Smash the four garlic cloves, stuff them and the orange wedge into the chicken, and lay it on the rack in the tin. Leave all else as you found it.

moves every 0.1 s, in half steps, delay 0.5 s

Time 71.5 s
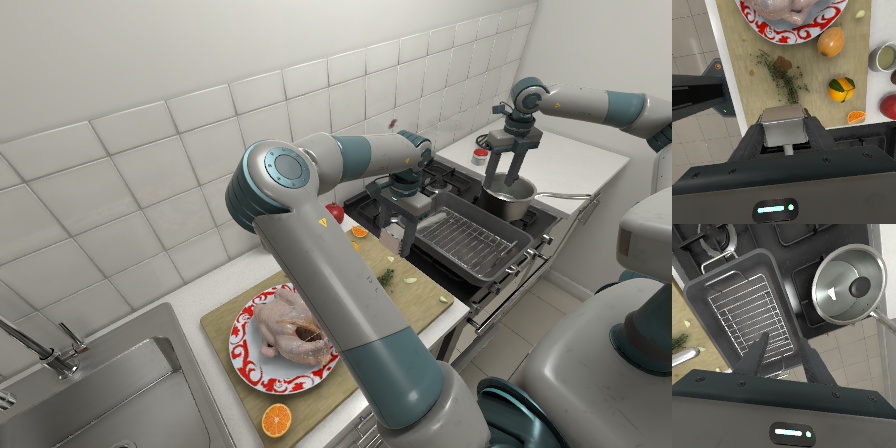C542 R616642441500600499599500513057e694587409 L530647387495600496439500579062e476558328

B468517500
B482510500
hold
hold
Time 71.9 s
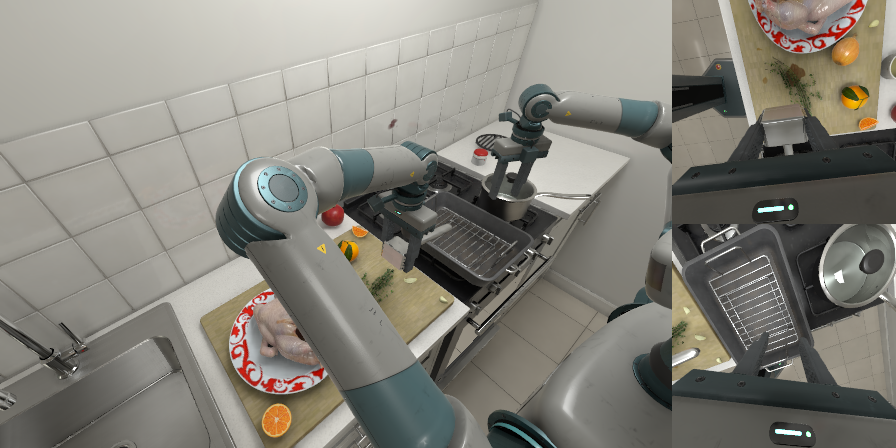C542 R616642422501600500599500513057e695587390 L530647368495600497439500579062e476557308

hold
L502494492
L502492487503500501500
hold
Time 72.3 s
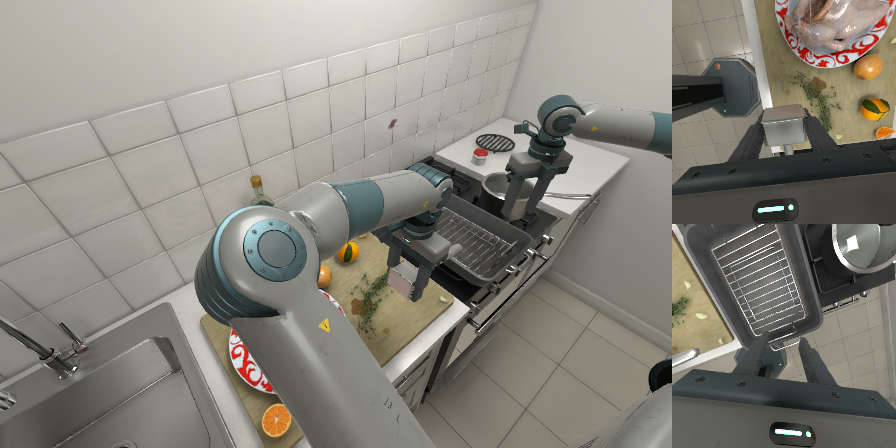C542 R616642409500600500599500513057e694587380 L530647354495600497439500579062e476558298

L498498497
hold
hold
hold
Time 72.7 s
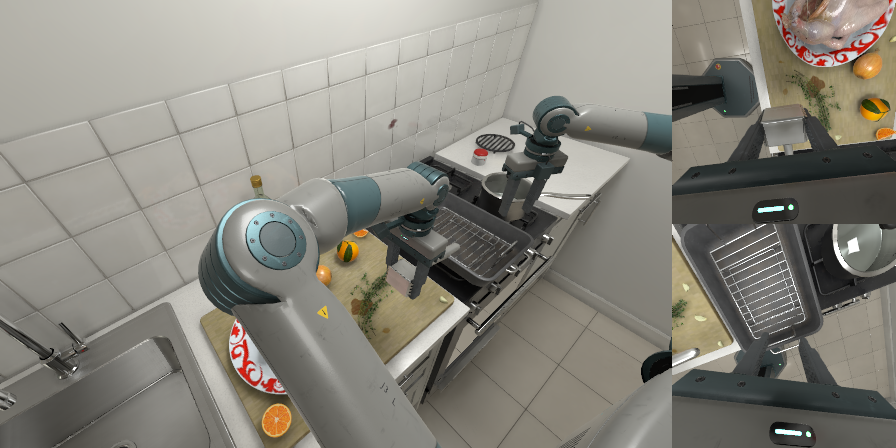C542 R616642411500600499599500513057e695587380 L531647356495600496439500579062e476558298

hold
L500520496503500496500
L499546498
L497574499503500494500
